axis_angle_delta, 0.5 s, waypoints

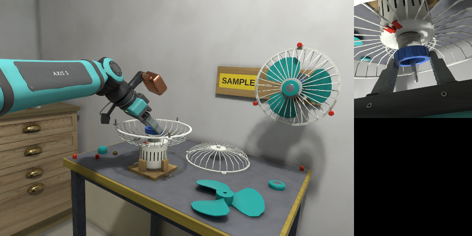R 354 -1 999, 67 -25 -70, 35 94 0, 54. Camera -216 -491 1185, 80 56 -20, 58 -81 6

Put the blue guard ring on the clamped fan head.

position: 0.1 0.0 -1.6; gripper: 4.4
